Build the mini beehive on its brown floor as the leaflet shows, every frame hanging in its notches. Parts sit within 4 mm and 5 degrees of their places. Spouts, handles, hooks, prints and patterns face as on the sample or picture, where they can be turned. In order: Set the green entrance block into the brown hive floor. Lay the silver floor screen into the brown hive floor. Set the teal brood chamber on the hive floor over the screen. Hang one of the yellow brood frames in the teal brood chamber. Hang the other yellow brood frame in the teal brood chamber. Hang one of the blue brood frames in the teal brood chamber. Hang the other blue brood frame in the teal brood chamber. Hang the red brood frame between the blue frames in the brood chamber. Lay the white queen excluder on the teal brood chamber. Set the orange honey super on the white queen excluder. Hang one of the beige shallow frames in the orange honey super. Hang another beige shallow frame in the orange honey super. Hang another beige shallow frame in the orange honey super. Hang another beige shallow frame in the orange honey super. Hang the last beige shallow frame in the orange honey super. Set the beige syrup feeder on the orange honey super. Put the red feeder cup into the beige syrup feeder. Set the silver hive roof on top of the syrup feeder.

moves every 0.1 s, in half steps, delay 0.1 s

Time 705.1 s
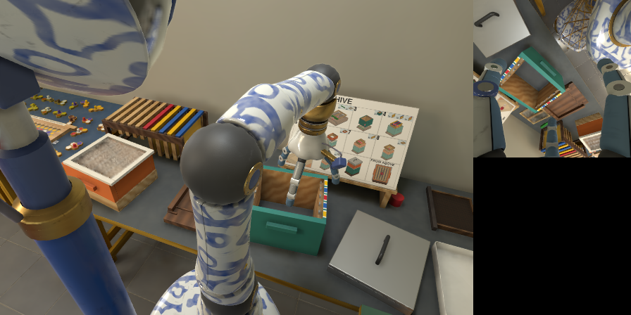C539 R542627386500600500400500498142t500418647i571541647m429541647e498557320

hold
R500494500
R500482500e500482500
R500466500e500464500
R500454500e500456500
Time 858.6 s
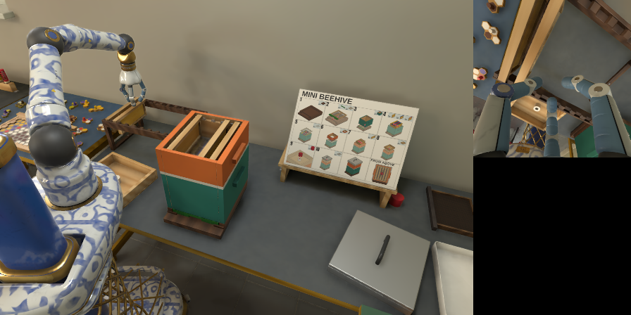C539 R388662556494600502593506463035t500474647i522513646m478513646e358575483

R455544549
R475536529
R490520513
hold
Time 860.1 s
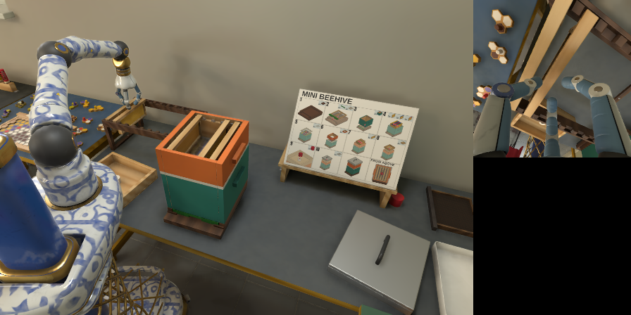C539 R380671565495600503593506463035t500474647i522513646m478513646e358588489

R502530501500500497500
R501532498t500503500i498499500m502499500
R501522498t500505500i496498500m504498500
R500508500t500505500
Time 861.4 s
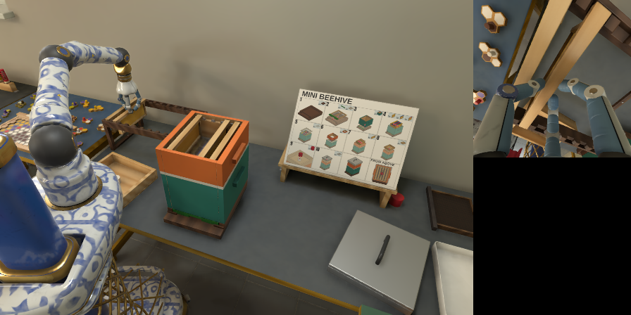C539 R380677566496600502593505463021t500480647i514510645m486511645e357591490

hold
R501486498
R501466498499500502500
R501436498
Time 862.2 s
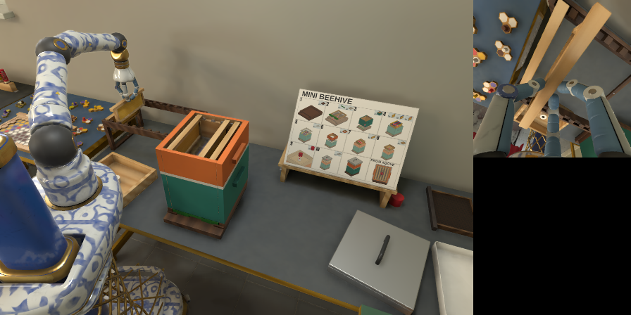C539 R380660565495600502593505463019t500479647i512510645m488510645e359583487

R546428450
R557440433
R564450426500498500500
R570456422
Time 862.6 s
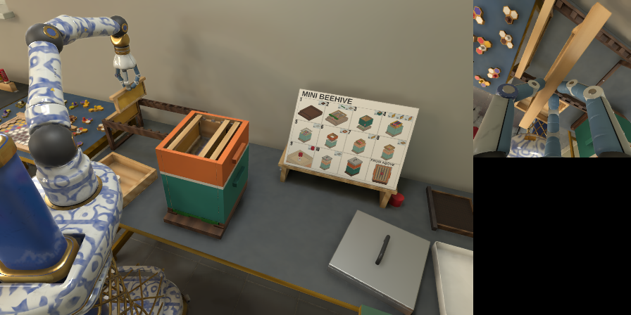C539 R388644556495600502593506463019t500479647i512510645m488510644e360571480

R569460419
R571462421
R572464419
R572464419e522462459
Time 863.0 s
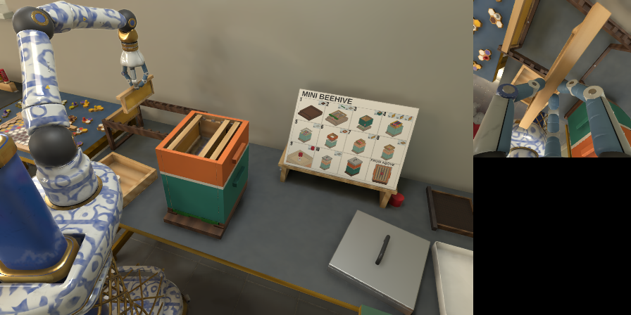C539 R404634536495600503593506464019t500479647i512510645m488510644e365555466

R572462419
R571462421
R572462419497498500500
R572462419
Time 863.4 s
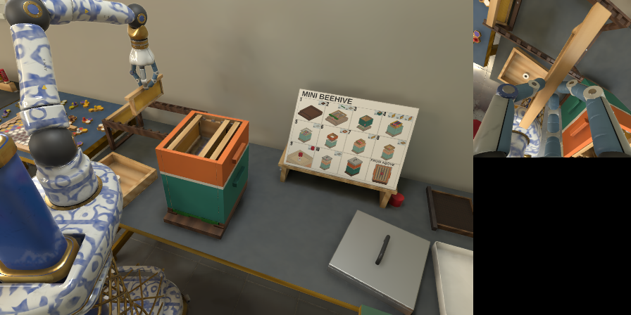C539 R417627521494600503593506464019t500479647i512510645m488510644e368549459

R572462419
R572464419
R573468417
R573472417
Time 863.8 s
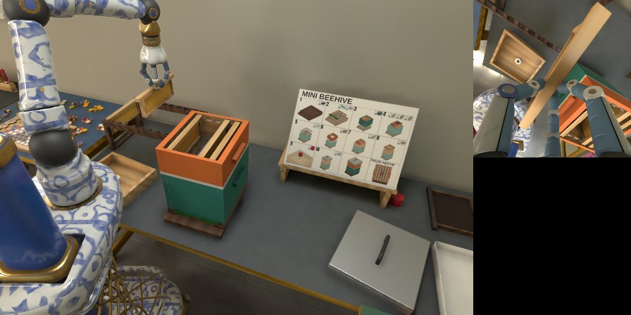C539 R432619504494600502593507465019t500479647i512510645m488510644e376544450

R573474417498498499500e524492478
R575478419
R574482420
R573486417
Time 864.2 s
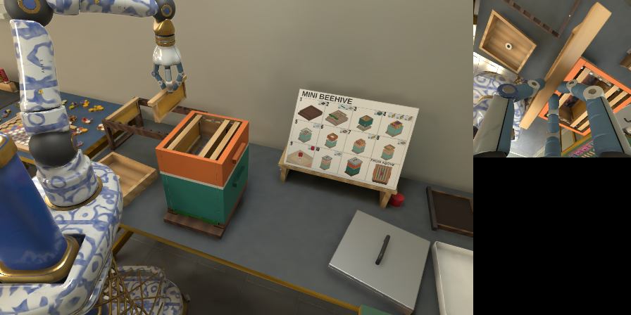C539 R449614484494600502594507465019t500479647i512510645m488510644e383541443

R573492417
R571504421
R566516430
R546526450
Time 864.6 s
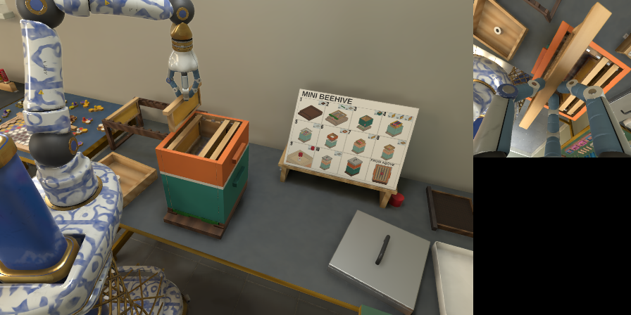C539 R464613466494600503594507465019t500479647i512510645m488510644e391542445

R523530473
R507520490
hold
hold
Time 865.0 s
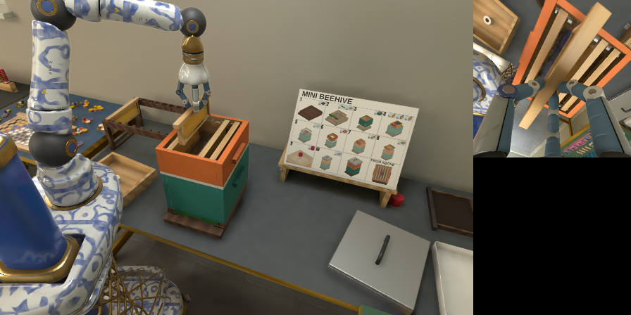C539 R469618461494600502594507465019t500479647i512510645m488510644e394543446

hold
R499504502502498504500
R499510502504498508500
R500522500
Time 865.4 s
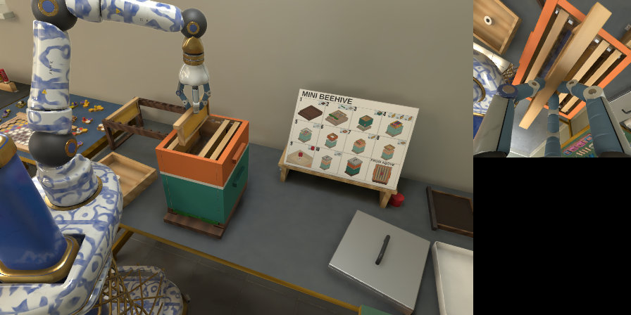C539 R469619461492600503594508466019t500479647i512510645m488510644e394543446

R500538500
R499564502
R502582501
R502572501
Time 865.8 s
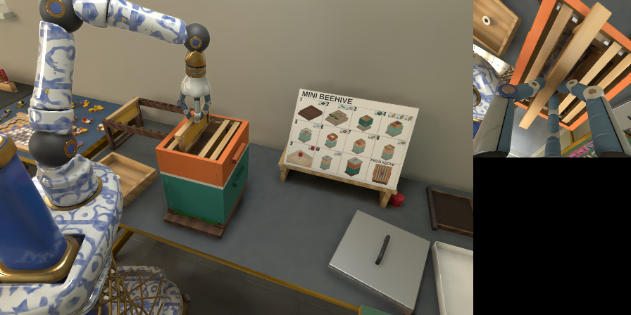C539 R469629462490599504594510466019t500479647i512510645m488510644e396545449

R500550500e509512522
R498534499
R498526499i495494497
R501516498t500507497i498496499m502496499
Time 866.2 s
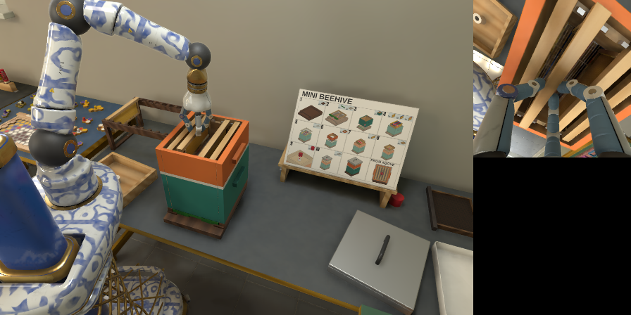C539 R469640461491599504594510466019t500479647i512510645m488510644e399548454

R500506500t500501499i505499501m496499501
Rt500497500i509501502m492502502
Rt500497500i509502502m491502502
Rt500497499i508502501m491502501
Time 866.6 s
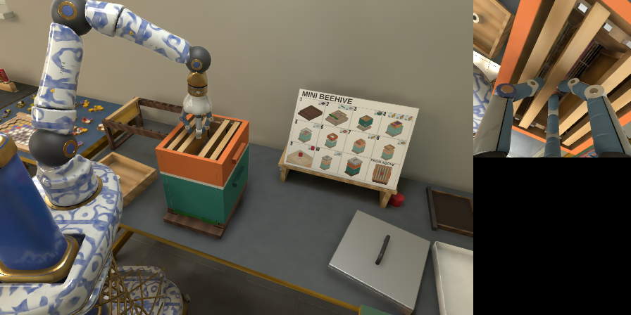C539 R469642461491600504594510466028t500476647i518511646m482512646e399548455

Rm496501501
Rt500500499i501500500m499500500
Rm501500500
R500490500502502501500t500501500
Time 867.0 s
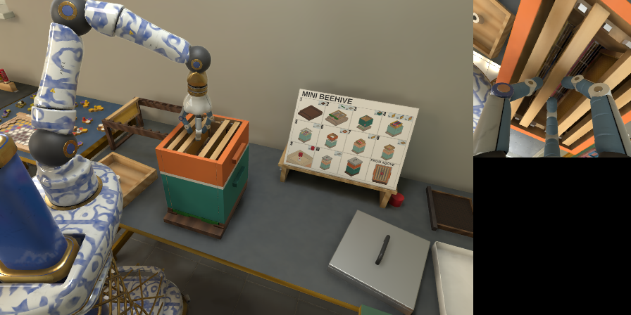C539 R469642461491600504594510466034t500475646i522512647m478512647e399548455

R499476502t500499501i500501500m500501500
R495456504
R489442511t500499500m499500500
R467448533i501500500
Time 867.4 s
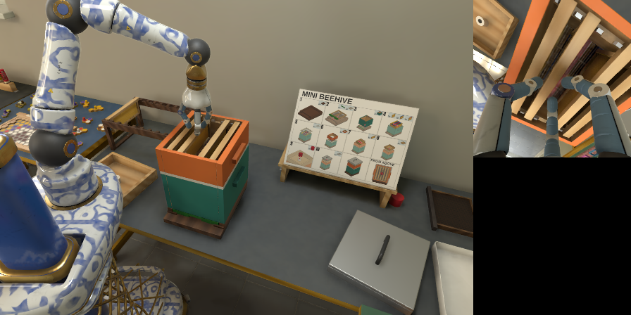C539 R468635462490599505593511465035t500475647i522513647m478513647e398547452

R445466559
R431484573
R428496578498500499500
R425506578e456498504
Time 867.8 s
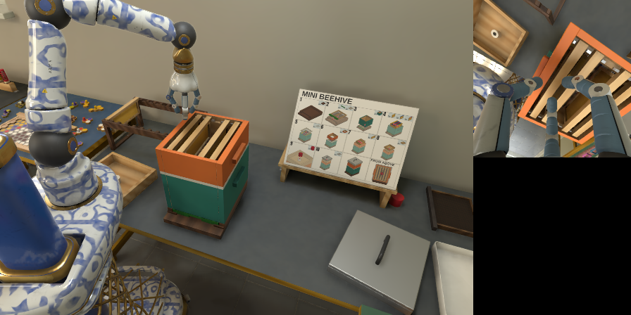C539 R457629475491599504593510466035t500475646i522513647m478513647e390543448

R425512578500502500500
R428518578
R428520578
R426524577
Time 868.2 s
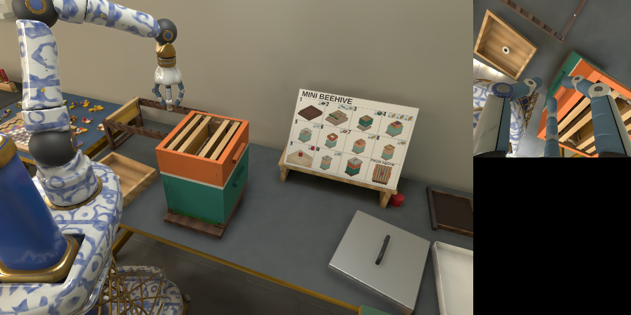C539 R441632492492600503593509465035t500475646i522513647m478513647e381544450

R429528577501500498500
R430530575
R430532575
R430532575
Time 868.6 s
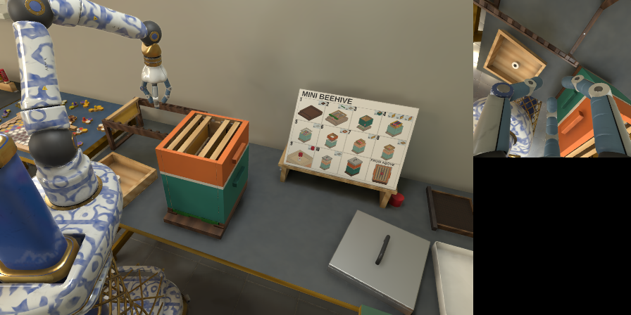C539 R426638508493600503593508464035t500475646i522513647m478513647e374547455

R430532575500502500500
R430532575e461536541
R429532577
R427532575501500498500
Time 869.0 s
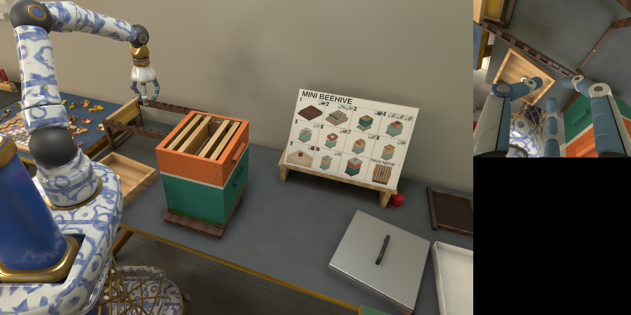C539 R411645525493600502593507463035t500475646i522513647m478513647e367553464

R430530575
R430530575
R430532575
R431532573
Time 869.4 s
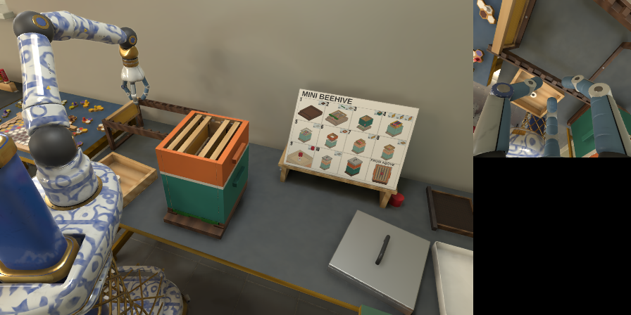C539 R395652543494600502593506463035t500475646i522513647m478513647e359565475

R431532573501500498500
R433536575
R434540573
R438546568502502501500
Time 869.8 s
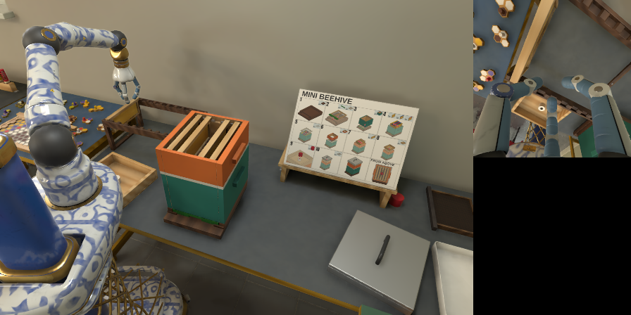C539 R380660559496600502593505463035t500475646i522513647m478513647e356578484

R444550563
R460548545503500500500
R481538525
R494520511
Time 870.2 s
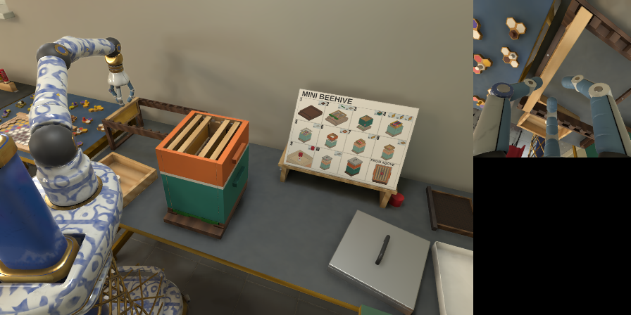C539 R371669569496600502593504463035t500475646i522513647m478513647e356589489

R500506503
hold
hold
hold
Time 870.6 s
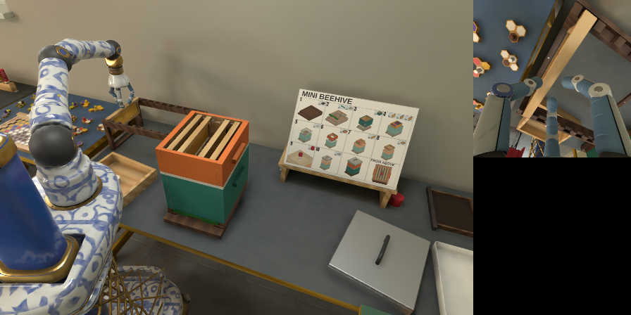C539 R371671569496600503593505463035t500475646i522513647m478513647e356591490

hold
hold
R502498501
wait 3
R498510499
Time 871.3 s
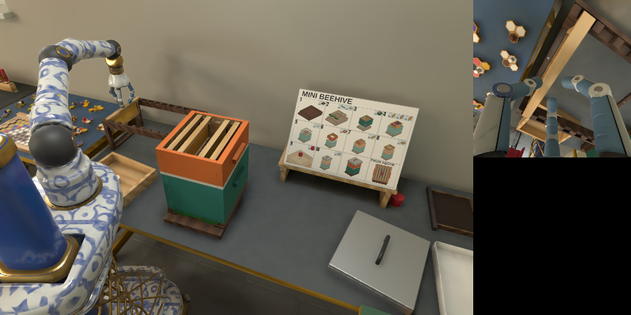C539 R371671570496600503593505463035t500475646i522513647m478513647e357591490

R497520498498500499500
R497528498
R498530499t500502500i497499500m503499500
R500522500t500504500i496498500m505498500
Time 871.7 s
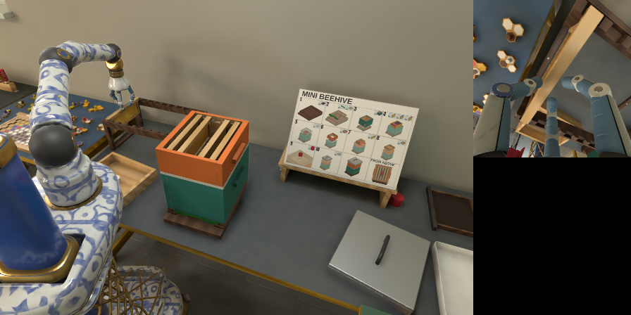C539 R371675569496600502593504463035t500475646i522513647m478513647e356593491

R500510500t500504500i496498500
Rt500504500i496497500m505497500
Rt500499500i496497500m505497500
Rt500501500i498498499m502498499
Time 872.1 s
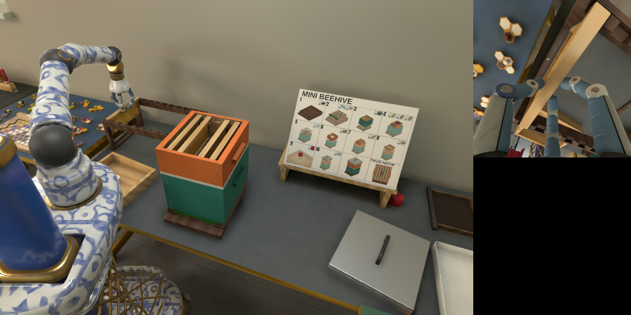C539 R371677569496600502593504463027t500478647i519511647m482511647e356594491

Rt500505498i494496497m505496497
Rt500510496i492495495m508495495
Rt500510496i492494495m508494495
R501492498499500502500t500511496i493494496
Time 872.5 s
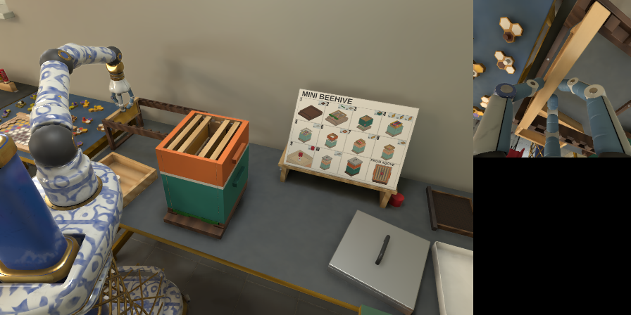C539 R371677569496600502593504463021t500478646i514510645m486510645e356594491

R501480498i495494497m505493497e500494497
R503456500t500510496e499484492
R501428498t500509497i493494497m507494497e503470490
R501406498e507464488
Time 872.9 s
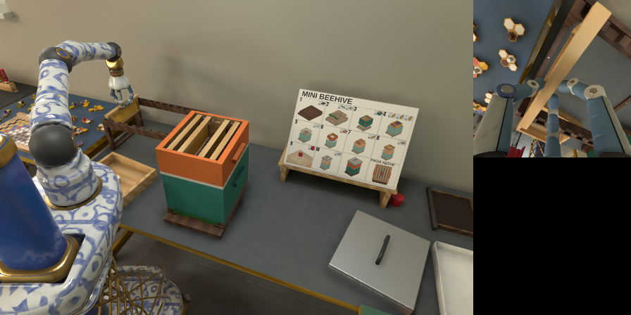C539 R371669569495600502593505463020t500479646i514510645m487510645e356591490

R503400500
R513408487500500500500
R532420469
R550434448
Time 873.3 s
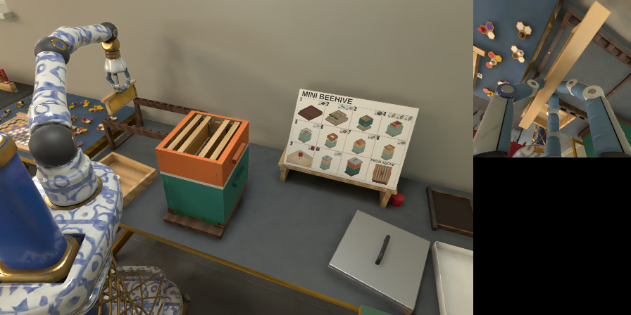C539 R373651567495600502593505463018t500478647i512509645m489510645e358584488

R561446436
R568456431
R570460428t500510496i496494497m504493497
R573464425
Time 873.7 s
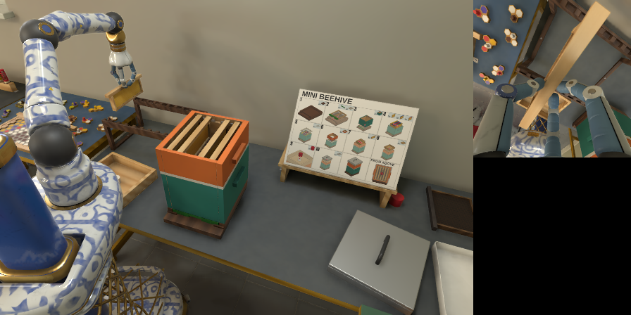C539 R388639551495600502593506463018t500478647i512509645m489510645e359566476

R573464425498498499500e514452458
R573466425t500509496i495495497m505494496e518458461
R574468426e523460460
R574468426e528462461
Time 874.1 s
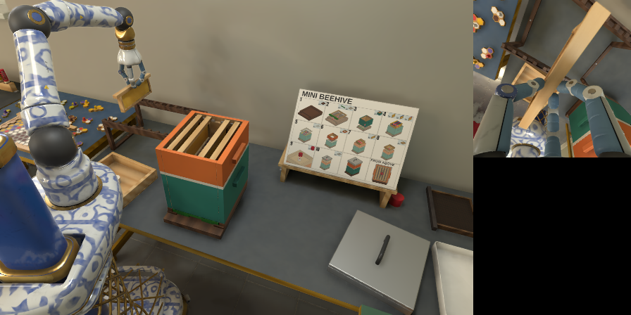C539 R403632535495600502593506464018t500478647i512510645m489509645e363556466

R576466424e528464461
R576466424e529468462
R574468426e530472465
R576468427497498500500
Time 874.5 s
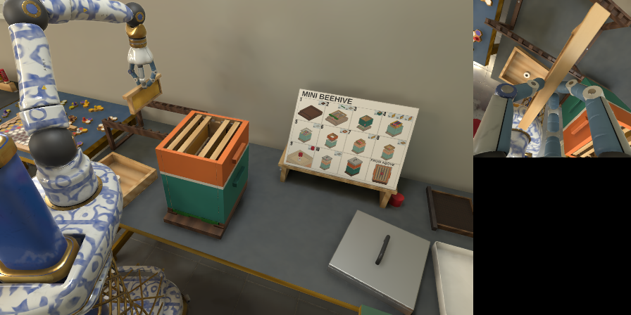C539 R416626521494600502593506464018t500479647i512510645m489509644e368550459

R576468427
R577468426
R574470426
R574472426
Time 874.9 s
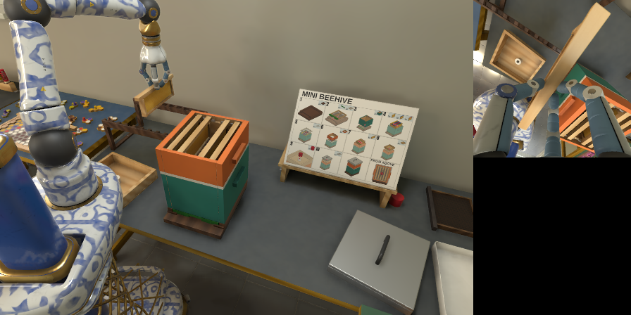C539 R434619503494600502593506465018t500479647i512510645m489509644e376544450

R576474427
R577476426
R576478424
R576482424
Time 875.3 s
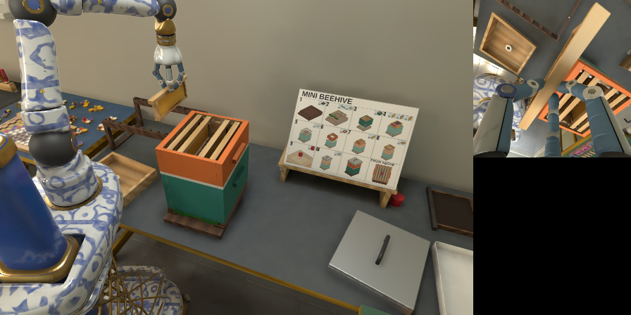C539 R448614489494600502593507465018t500479647i512510645m489509644e382542446

R577486426
R577490426
R576494424500498500500
R574502426
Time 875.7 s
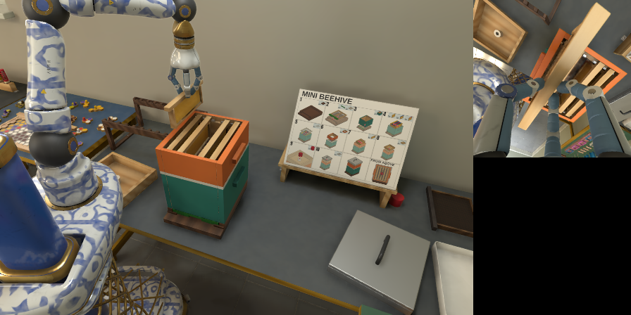C539 R464612472494600502593507465018t500479647i512510645m489509644e389543446

R571514431
R554524446
R533532467e523512515
R515526484e509508514
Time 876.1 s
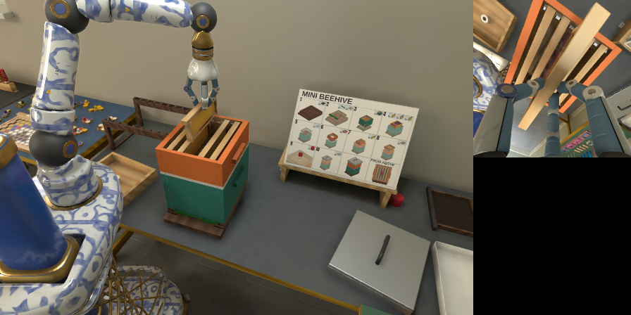C539 R477616459493600502594507466018t500479647i512510645m489509644e401546450

Re501504506
hold
hold
hold
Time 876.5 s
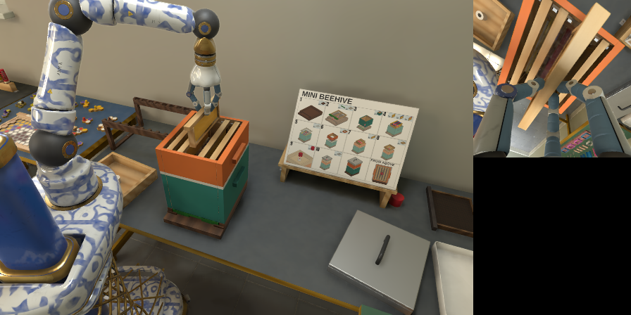C539 R478618458494600502594507466018t500479647i512510645m489509644e401547450

hold
R502506501505500506500
R500514503507500513500
R502526501
R499540502502500504500
